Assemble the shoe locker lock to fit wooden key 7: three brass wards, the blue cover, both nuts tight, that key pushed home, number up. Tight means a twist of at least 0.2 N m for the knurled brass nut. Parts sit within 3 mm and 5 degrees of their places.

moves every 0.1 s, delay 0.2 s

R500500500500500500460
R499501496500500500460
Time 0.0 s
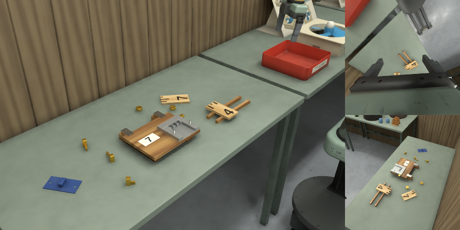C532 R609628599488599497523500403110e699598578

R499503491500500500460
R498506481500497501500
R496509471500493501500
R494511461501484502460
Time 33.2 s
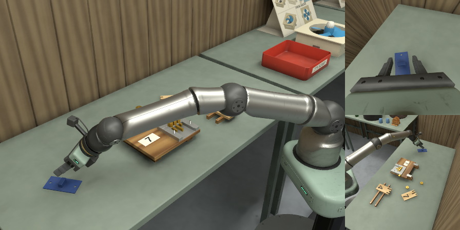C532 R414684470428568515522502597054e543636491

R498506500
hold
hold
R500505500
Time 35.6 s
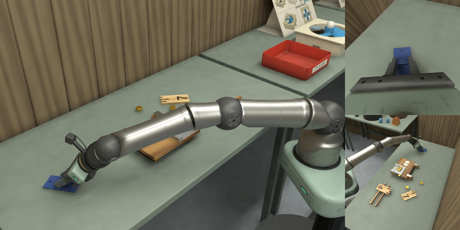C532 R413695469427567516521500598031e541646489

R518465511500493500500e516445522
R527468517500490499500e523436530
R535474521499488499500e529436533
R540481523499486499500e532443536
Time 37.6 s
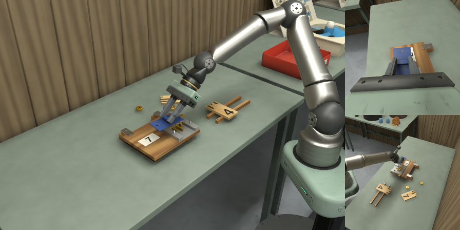C532 R496671518444567452435500576031e605600579

R517517512
R507515506
R502510502
R500504501
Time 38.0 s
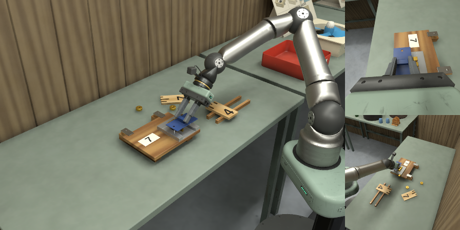C532 R507676524448567447429500570031e617610591

hold
hold
hold
R500501500
R500502501
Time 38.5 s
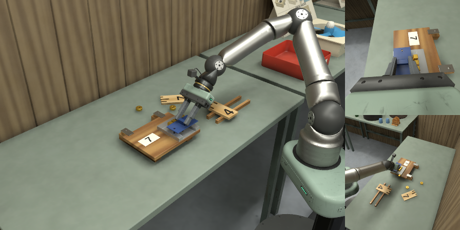C532 R508679525448567447429500570031e616611592

R500504500
R500505500
R499506500
R500507500
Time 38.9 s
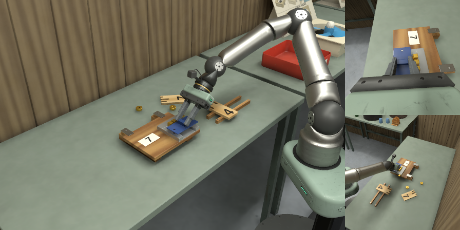C532 R508680525448567447429500570031e616612592

R500506500
R500505500
R500503500
hold
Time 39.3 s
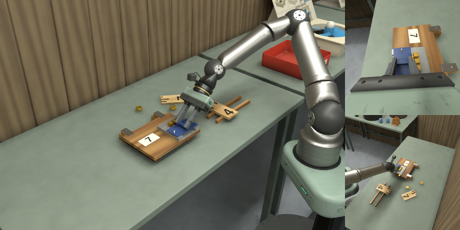C532 R507683525448567447429500570031e615613593

R500501500500500500500
hold
R500501500500500500512
hold
hold
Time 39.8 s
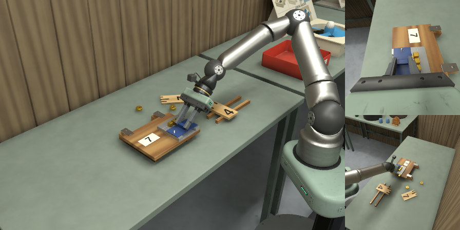C532 R507683525448566447429500570031e615613593

hold
R500499500
R500493500
R500486503501499500500
R498485514507495500500
R495488528514489501500
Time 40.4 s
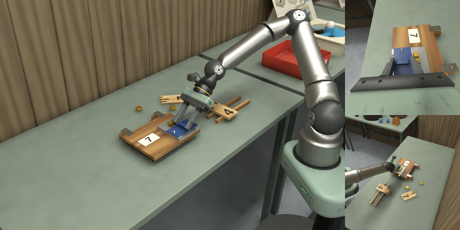C532 R507682525448566447429500570043e615612592

R493495541524480501500
R493503550532471500505
R492508554534466497500
R492511556533463495500
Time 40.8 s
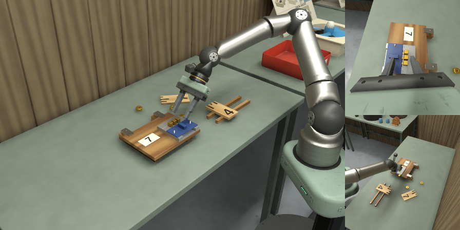C532 R506677534453574452420489559043e615612592

R493513555531461492500
R494515553528461490500
R494517546522466489500e466514495
R495518538516473490500
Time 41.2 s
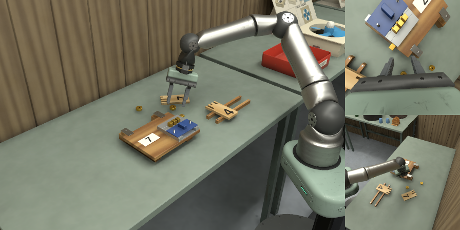C532 R503681561481596479402479492048e602615591

R497518524509484493500
R499515511504493497500
R499509505
hold
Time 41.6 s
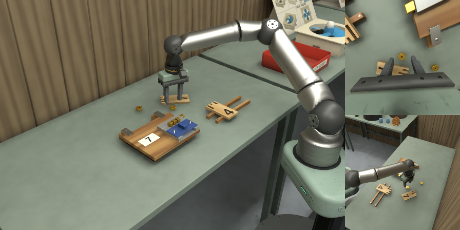C532 R501688577499600498412498453048e590621589

hold
R500504500
R500509500
R500513500
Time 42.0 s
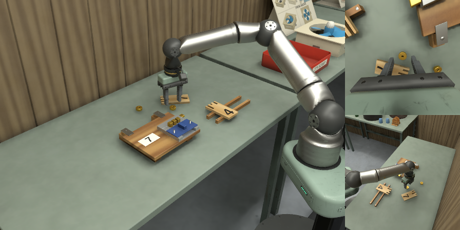C532 R500691578500600500414500450048e589622589

R500515500
R500513500
R500509500
R500505500
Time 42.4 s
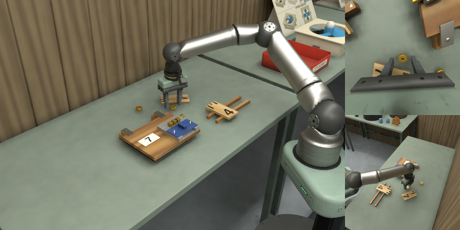C532 R500696578500600500414500450048e589623590

hold
hold
R500499500500500500460
R500499500500500500460
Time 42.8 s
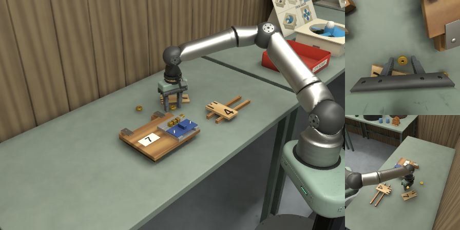C532 R500699579500600500414500450048e589624591

R500500500500500500460
R500500500500500500490
R500500500500500500490
R500500500500500500490
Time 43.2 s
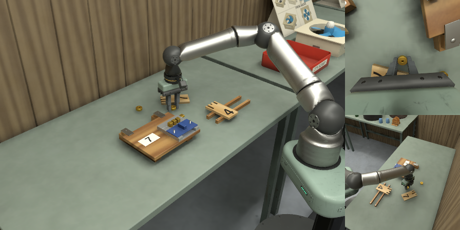C532 R500699578500600500414500450026e589624591

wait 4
R500493499e501499500
R501483498e502496499
R503473493500496500500
R505467485500491500500
R509466472500486500500
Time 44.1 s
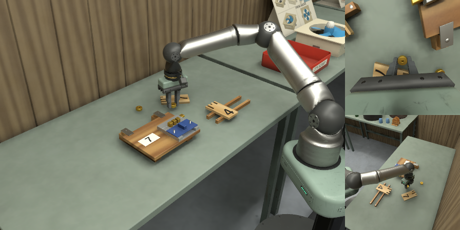C532 R500695578500600500414500450026e589624590

R514470461500484499500e507483492
R516478455500483499500e506486493
R517486451500482500500e505488493
R518491449500483500500e502490493
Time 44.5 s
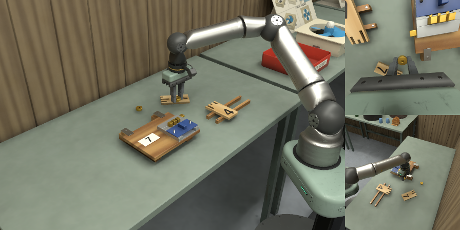C532 R505680564500600501427500432026e592616587

R518494450499484499500
R516500456499486499500
R512506464499490500500
R507511479
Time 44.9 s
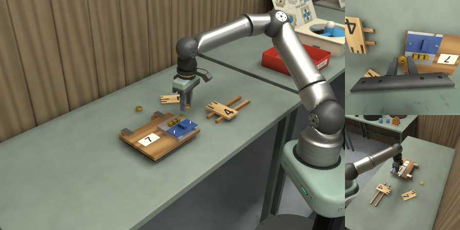C532 R513676542500600500447500415026e593611584

R503512491500499500500
R501507498
R500502500
hold
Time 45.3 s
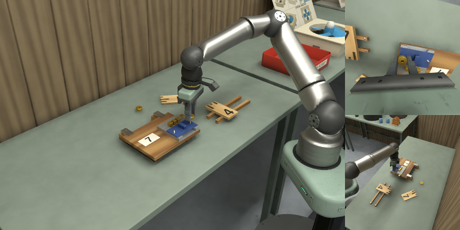C532 R516681534500600500452500412026e592610582

hold
R500501500
R499503500499500499500
R499505500
R500505500
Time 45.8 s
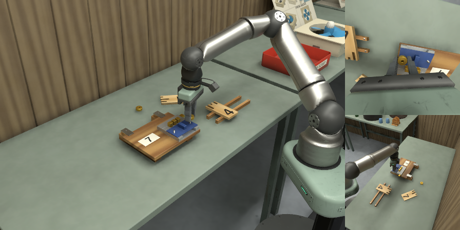C532 R516681534500600500452500412026e591610582

R500505500
R500505500
hold
hold
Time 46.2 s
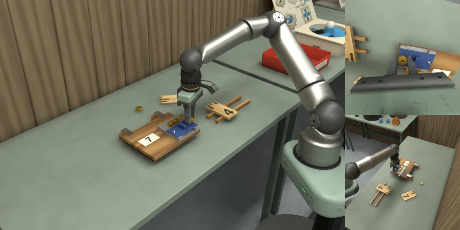C532 R516683534501600499452500412026e590612583

R500501500501522500500e502493495
R500501500501543500500
R500501500501550500500
R500501500501551500500
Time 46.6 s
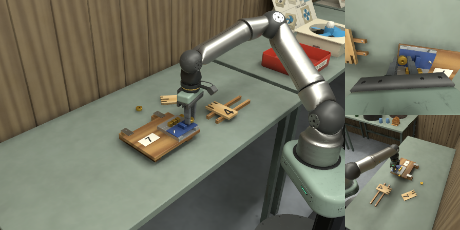C532 R516684534501600500441500420026e591610582

R500501500501551500500e505480480
R501501500501551499500
R501501500500551499500
R501501500501551500500e503482478
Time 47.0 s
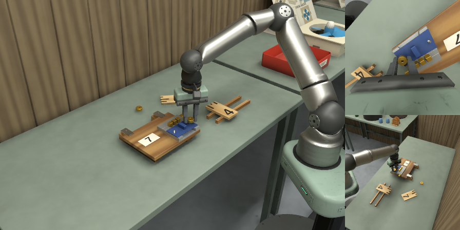C532 R516684534500600500401500484026e593601573

R501501500501551499500
R501501500500551499500
R500501500501551499500
R500501500501551499500e500489478
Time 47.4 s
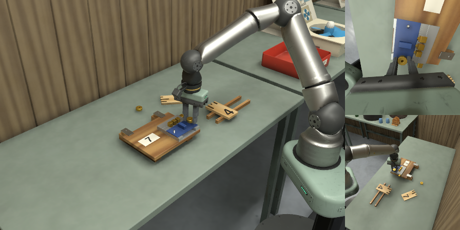C532 R516684534500600500419501559026e595593564

R500501500500551500500
R500501500500550500500
R500501500501550500500e500492482
R500501500501551500500
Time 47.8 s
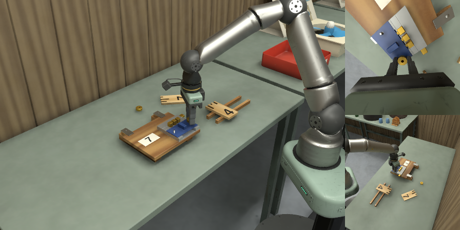C532 R516684534501600499485501599026e596587553

R500501500500551499500
R500501500500551499500
R500500500501551500500e499496487
R500500500501551500500
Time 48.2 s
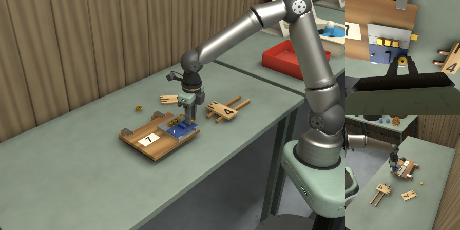C532 R516684534501600499559500581026e596584545

R500500500501551499500
R500500500501551499500
R500500500500551499500
R500500500500549500500e499499493
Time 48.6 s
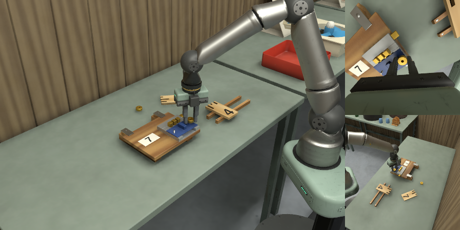C532 R516684534500600500599500516026e595582539

R500500500501540500500
R500500500500529499510
R500500500500515499500
hold
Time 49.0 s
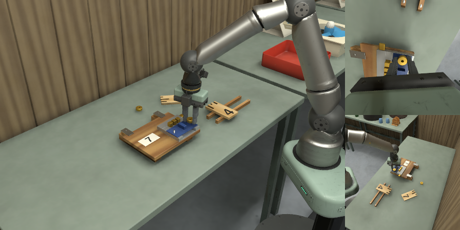C532 R516684534500600500585500447026e595581535

hold
R500500500500496500500
R500500499500478500500
R501501500500458501500
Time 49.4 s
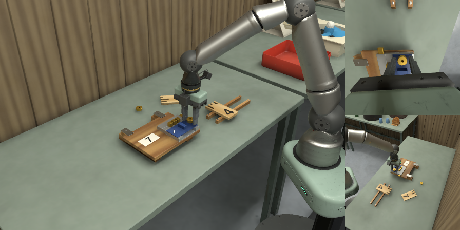C532 R516684534501600499577499436036e594581534

R501501500500450501500e502502511
R500500500500449500500
R500500500500448500500
R500500500499448500500
